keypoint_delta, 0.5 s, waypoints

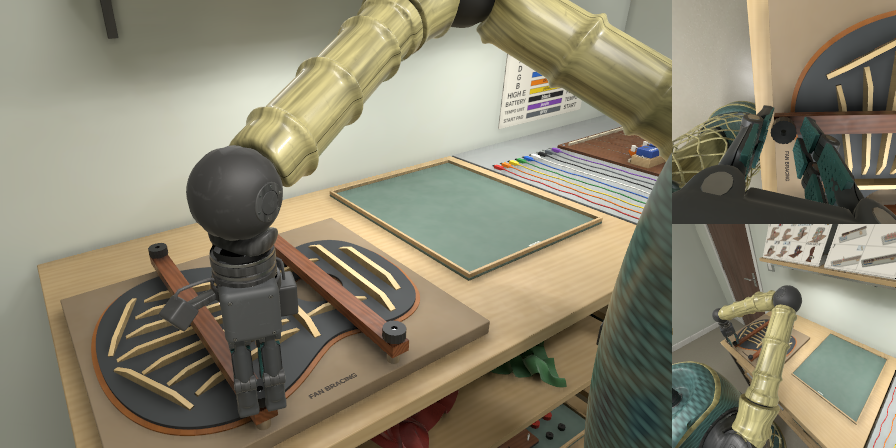R -97 412 432, 0 100 0, -27 0 96, 38. Base. Camera 501, -1 45 90, 100 2 0

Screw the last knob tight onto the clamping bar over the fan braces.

R500499500541501542459501458 B500500500
